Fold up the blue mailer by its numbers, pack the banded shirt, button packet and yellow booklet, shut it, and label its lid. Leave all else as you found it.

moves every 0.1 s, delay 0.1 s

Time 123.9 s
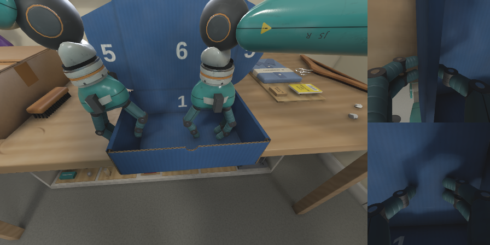C542 R514568314500600501600500509040t500471645i512529647m488528647e579500278 L465565311521598502597479508021t500517643i512479645m488479645e399468279 E500542

Lt500497500i500505500m500505500
Lt500499501i500503500m500502500
Ri500501500 Lt500500501i500502500m500501500
L499504500t500496499i500507498m500506499
L498504500t500485494i500514496m500513496
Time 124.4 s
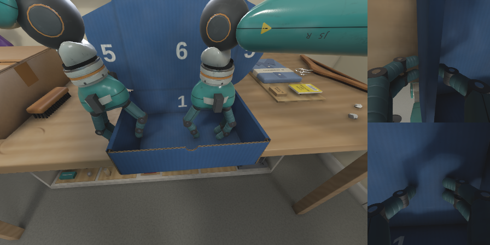C542 R514568314500600501600500509040t500471646i512529647m488528647e579500278 L465565311521598502598479507023t500520645i512479646m488479646e399468279 E500542

L496504500500500499500t500475487i500521492m500521492
L495504500500500497500t500475487
Rm500503501 L494503500500500494500t500473487i500521492m500520493
L494503499500500489500
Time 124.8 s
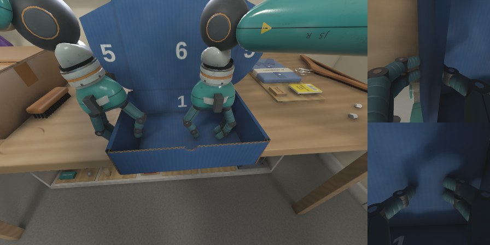C542 R514568314500600501600500509040t500471646i512529647m488528647e579500278 L464565311525597502596475507020t500519644i512482645m488482645e396468278 E500542

L493502499500500486500
L493502499501500484500
Rt500494501 L494501500501500484500
Ri500500501 L495500500501500487500i500515494m500514494
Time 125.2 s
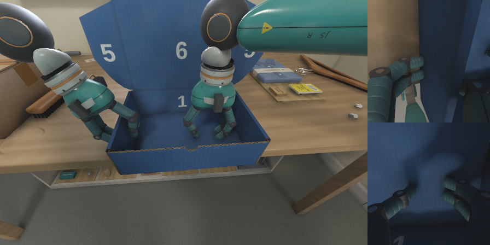C542 R514568314500600500600500509040t500471646i512529647m488528647e579500278 L463566310545589503589455507011t500515644i512487644m488487644e387473270 E500542

L497499500501500492500t500475487i500517494m500516494
L498499500500500496500
Rt500495501
L499499500500500497500
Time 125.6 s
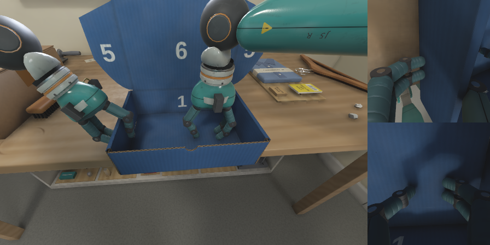C542 R514568314500600501600500509040t500471645i512528647m488528646e579500278 L462566310549587504587451507008t500513643i512487644m488487644e385475269 E500542

hold
R501506498t500503501i500495500m500497501 L499500500500500499500
R501495498t500504500m500496500 L500500500499501504500
R500478498t500505500 L501501500499501512500
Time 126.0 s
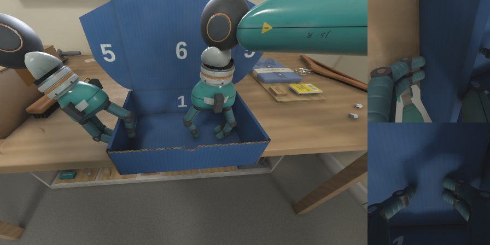C542 R515567313500600500600500509036t500472646i512525647m488526647e580500278 L462565310545589503589455507007t500512643i512487644m488488644e387473270 E500542

R500454500t500510497i500493498m500492498e506482507 L503502499498500522500t500477487i500518493m500518493e531480527
R500446500t500519493i500486495m500485495e505478508 L504503499498500526500
R501457499t500499500i500501500m500500501e503482507 L503503499498500522500
R499472500500500501500t500499503i500499502m500499502 L501503500499500515500t500479489i500519492m500518492
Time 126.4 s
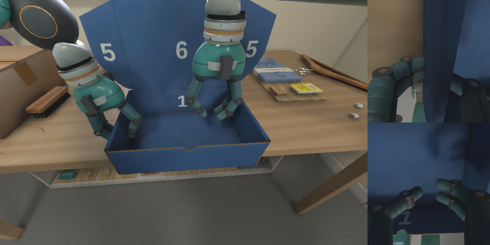C542 R515547313500600501600500509013t500485642i512516644m488516644e582491281 L463565310513599501599487507004t500509642i512488645m488488645e401465281 E500542

R497486499502500505500t500497503i500500502m500500502 L499504503
R494492498505500510500t500502501i500497501m500496500 L499503507
R491492496509500517500i500499500m500498500 L499503512499501500500t500481490i500520490m500519490
R484489496513499525500t500508497i500494498m500493498 L499504517
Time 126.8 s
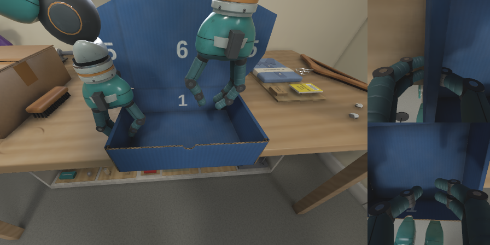C542 R512541313485598509599514509017t500482645i512517646m488516646e589492279 L463565313507600500600493507003t500508642i512488645m488488645e405465283 E500542

R476489496516498531500t500501500i500499500m500499500 L499503524500501500500
R466491498516497532500t500507498i500494498m500494498 L498503528
R454497503512496528500t500501502i500497501m500497501 L498504529500501500500
R444504507509495524500t500502501 L498503531500501499500
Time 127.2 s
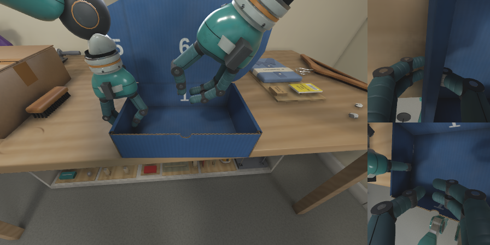C542 R496536313444578527583552521006t500488644i512512645m488511645e596504269 L462565324506600500600494505003t500509642i512488645m488488645e409468285 E500542

R438510509507494520500i500498501 L498503531500501499500
R439512509505494516500t500509497i500494498m500493498 L497503528
R448511508504494513500t500501500i500499500m500499500 L498503523500501500500
R460509507503496510500t500499501m500501500 L498503518
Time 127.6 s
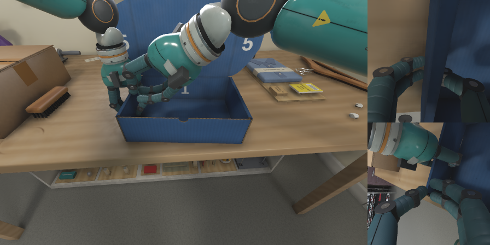C542 R471539316424559527565569532000t500492644i512508645m488507646e582514268 L462565335507600500600493503003t500509642i512489645m488487645e415472286 E500542

R473507505502497507500m500503501 L499503513t500482491m500521490
R485505502 L499503508
R494503501
R498501501500500501500
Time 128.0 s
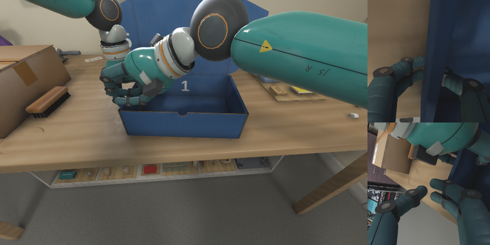C542 R463541317419553526559572535003t500489645i512510646m488510646e576516269 L462565339506600500600494503003t500509642i512489645m488488645e417473287 E500542

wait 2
R501501500
hold
B506497502
B519492506
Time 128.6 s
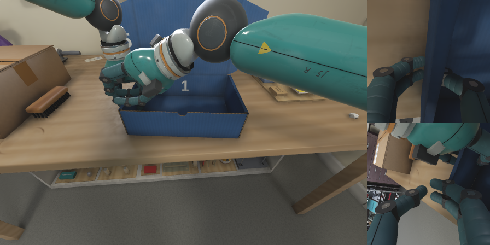C542 R463541318419553526559573535003t500489645i512510646m488510646e576516269 L462565339507600500600493503003t500509642i512489645m488488645e418473288 E500542

B534487511
B545483514
B548482515
B543483514
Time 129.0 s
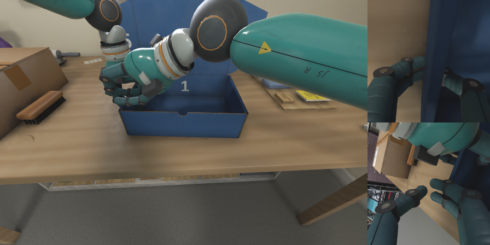C542 R463541318419553526559573535003t500489645i512510646m488510646e577516271 L462565339507600500600493503003t500509642i512489645m488488645e418473289 E500542

B533487511
B518493506
hold
hold
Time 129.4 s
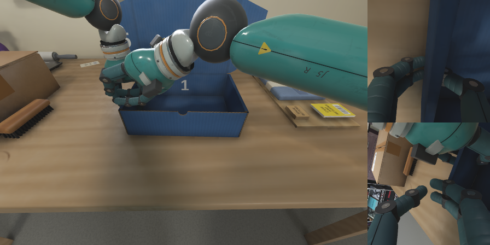C542 R463541317419553526559573535003t500489645i512510646m488510646e576516268 L462565339506600500600494503003t500509642i512489645m488488645e417473286 E500542

hold
hold
hold
hold
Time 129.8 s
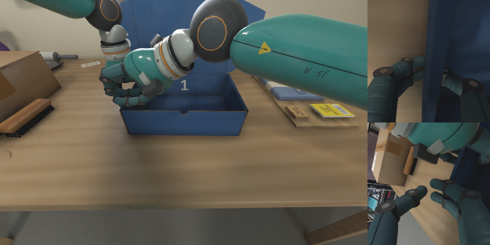C542 R463541318419553526559573535003t500489645i512510646m488510646e576516268 L462565339507600500600493503003t500509642i512489645m488488645e417473287 E500542

hold
R499501504 L500500500
R499503508500501500500 Lt500482491m500521489
R498504511500502500500
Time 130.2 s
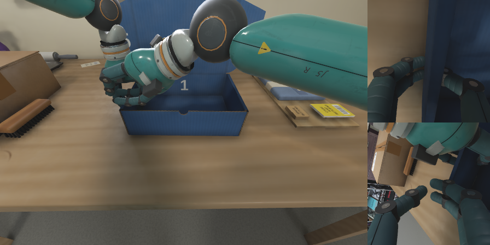C542 R463541319419553526559573535003t500489645i512510646m488510646e575516269 L462565339507600500600493503003t500509642i512489645m488488645e417473287 E500542

R497505512
R499509508500501500500
R501514503
R502514500
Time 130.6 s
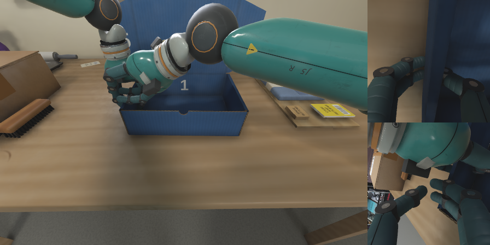C542 R462544323420553528559573534003t500489645i512510646m488509646e574516269 L462565339507600500600493503003t500509643i512489645m488488645e417473287 E500542

R501512499 Lt500487494i500515493m500516492
R500510498m500507503 Lt500495498i500505498m500506498
Rm500511504 Lt500501500i500499500m500499500
Rm500514505 Lt500502500i500498500m500498500
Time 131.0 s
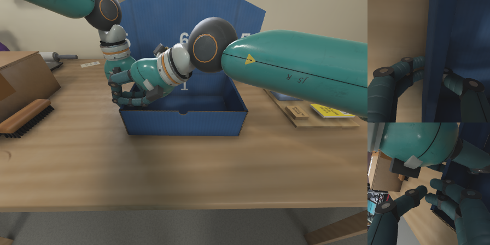C542 R463546323419552529559573535000t500489645i512510646m488501643e574517269 L462565339507600500600493503005t500510643i512488645m488487645e417473287 E500542

Rm500516506 Lt500503500i500497500m500497500
Rm500518507 Lt500504500i500497500m500497500
Rm500520507 Lt500508501i500494500m500494500
Rm500521508 Lt500508502i500495501m500495501
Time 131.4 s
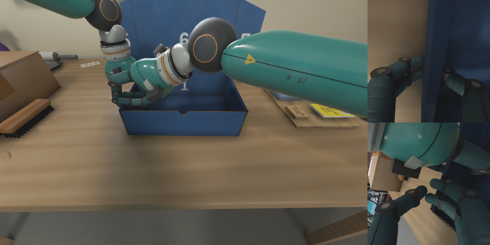C542 R463546323419552528559573535000t500489645i512510646m488502643e574517269 L462565339507600500600493503013t500514643i512484645m488484645e417473287 E500542

Rm500523508 Lt500506502i500496501
Rm500524508
R500509498m500525508 Lt500502501
Rm500526508 Li500499500
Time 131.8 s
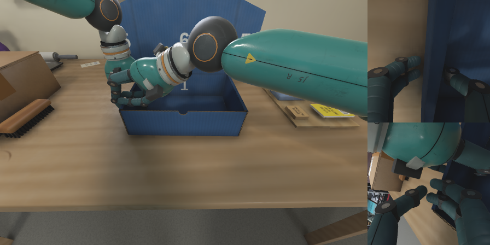C542 R462545323419552528559573535000t500489645i512510646m488503644e574517269 L462565339507600500600493503024t500521645i512480646m488480646e417473287 E500542

Rm500527508
Rm500528507
Rm500529507 Lm500499500
Rm500530507
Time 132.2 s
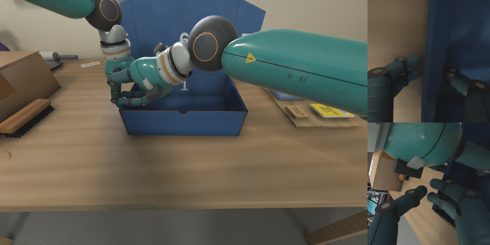C542 R462545323419552528559573535001t500489645i512510646m488505645e574517269 L462565339507600500600493503025t500522645i512479646m488479646e417473287 E500542

Rm500531507
Rm500532507 L499500501
Rm500532507
Rm500533507
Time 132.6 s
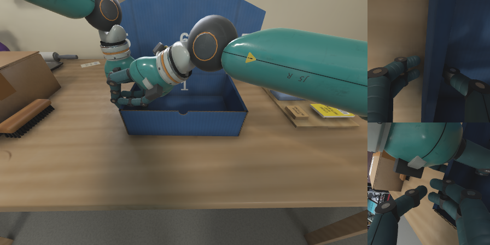C542 R462545323419552528559573535002t500489645i512510646m488506645e574517269 L461565339507600500600493503026t500522645i512479646m488479646e417473287 E500542

Rm500533507
Rm500534506
Rm500534506
Rm500535506
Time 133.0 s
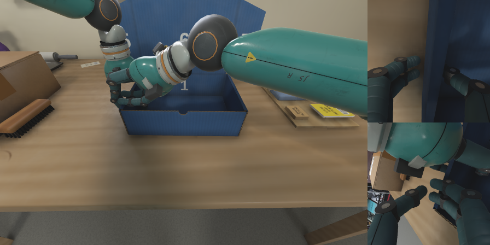C542 R462545323419552528559573535002t500489645i512510646m488507646e574517269 L461565339507600500600493503026t500522645i512479646m488479646e417473287 E500542

hold
Rm500535506
hold
Rm500535506
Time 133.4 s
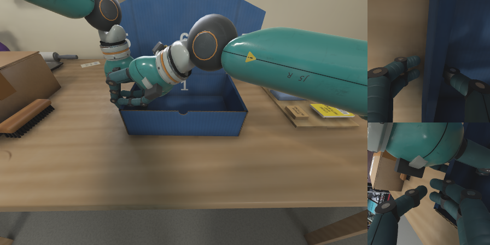C542 R462545323419552528559573535003t500489645i512510646m488508646e573517269 L461565339507600500600493503026t500522645i512479646m488479646e417473287 E500542

R501507500
R501497499m500536505
R504491494t500491500i500509500m500543501
R509489485500501499500t500488500i500512500m500542498
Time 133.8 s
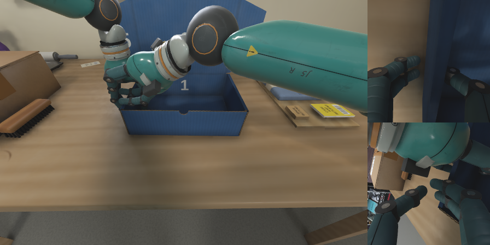C542 R462541321419552528559573534014t500487645i512512646m488525650e575516269 L461565339507600500600493503026t500522645i512479646m488479646e417473287 E500542

R522488481m500533496
R541486486498501499500m500521496
R553486496496501497500t500498500m500510497
R555490505493501495500m500488500 Lt500497499
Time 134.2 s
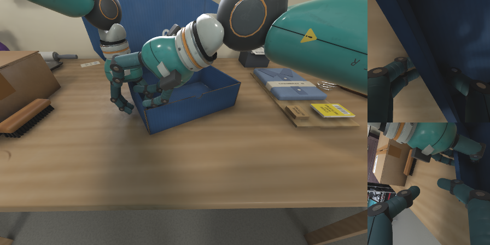C542 R477535316421555528561572532043t500477645i512521646m488554646e589514266 L461565339507600500600493503027t500523646i512479646m488479646e417473287 E500542

R554496513489501493500m500473501 L500497499t500500499i500499500m500499500
R554501520486502491500m500473500 L500489499500501500500t500501500
R554504524485502489500m500481499 L500473501500503499500i500499500
R553505524485502489500 L500456501500505498500
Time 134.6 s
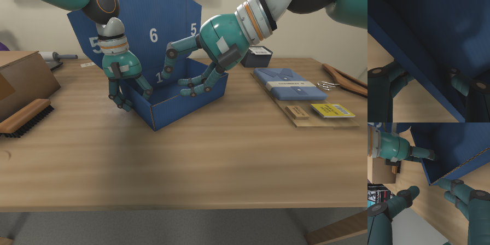C542 R501535324430569519571568517030t500477645i512522646m488526647e600502267 L461559339507600501600493501028t500523645i512478646m488478646e415469287 E500542

R552505524485502489500 L503453499499504489500
R551506523485503489500 L508464495498503475500
R543509519488502491500 L505474494498502467500
R530513513492501494500 L497474496499500468500
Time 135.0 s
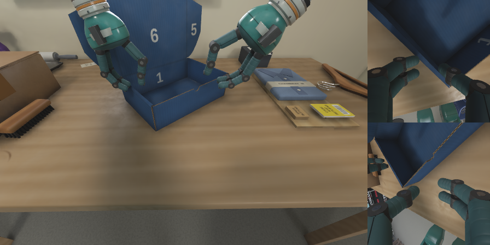C542 R523538333441581505581559501028t500477645i512522646m488523646e602493271 L464541338537593499593463497029t500524646i512478646m488478646e401466281 E500542

R518516507495501496500 L482470496503499479500t500506500i500494500m500494500
R509518503 L462466495509499496500
R504517500 L448467493515498510500
R502514499 L442472490521497516500
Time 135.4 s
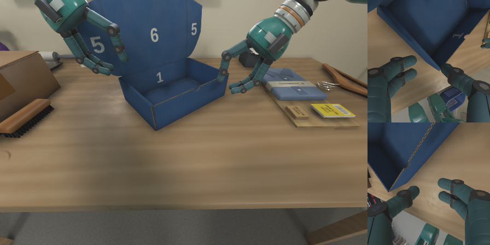C542 R528545335444583502583556498028t500477645i512522646m488523646e601495271 L450527336547588511588454492039t500529646i512472646m488473647e384460268 E500542

R501512500 L448480490521497516500e468466459
R500510500 L462486492516497512500
R500508500 L478491496509498508500
L492498499
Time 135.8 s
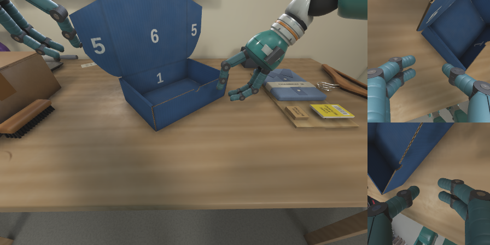C542 R529550335444583502583556497028t500477645i512522646m488523646e600497270 L432520333529589535596474487040t500529646i512472646m488472647e374450254 E500542

L499500501501500501500
hold
hold
hold
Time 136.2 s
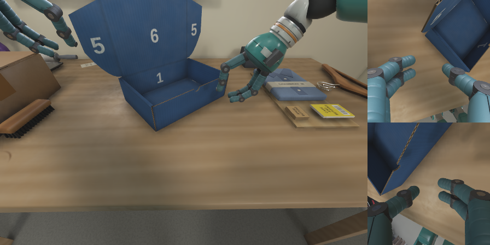C542 R529550335444583502583556498028t500477645i512522646m488523646e600497270 L432520333528589536596475487040t500529646i512472646m488472647e373450254 E500542

hold
hold
hold
L500501499
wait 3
R500488500t500498500i500503500m500502500
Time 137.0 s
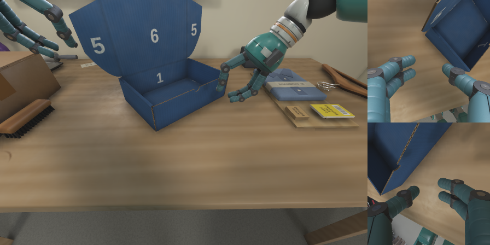C542 R529550335444583502583556498028t500477645i512522646m488523646e600497270 L432520333528589535596475487040t500529646i512472646m488472647e373450254 E500542

R500475503502499499500
R501472520511492495500t500498500i500502500
R503479538521484490500
R503491555531478486500
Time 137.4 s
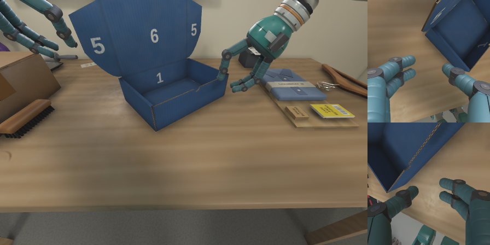C542 R529540341448585507585551511032t500475646i512524646m488524647e598490275 L432520333528589536596475487040t500529646i512472646m488472647e373450254 E500542

R504503564537475483500
R504512560535476484500
R503518550529480487500
R500529532518488492500
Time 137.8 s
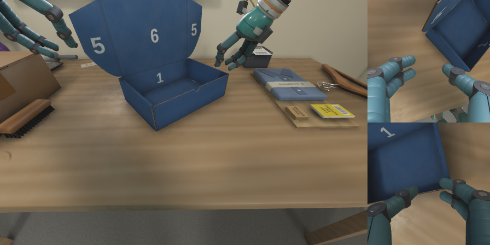C542 R531542367460585534580514558032t500475646i512524646m488525647e586489281 L432520333528589535596475487040t500529646i512472646m488472647e373450254 E500542

R497536517508496496500
R496532508503499499500
R497521504t500504500i500496500m500496500
R499511501t500505500m500495500
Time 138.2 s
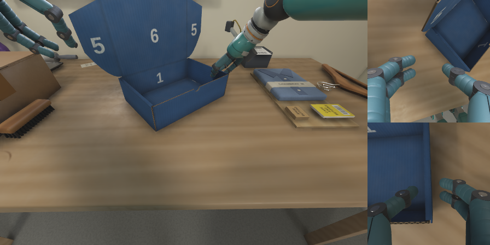C542 R530555374462583541576503565032t500475646i512524646m488524647e578493282 L432520333528589535596475487040t500529646i512472646m488472647e373450254 E500542

Rt500505500i500496500m500495500
R500501500t500505500i500496500m500495500
Rt500505500i500496500m500495500
Rt500505500i500496500m500495500
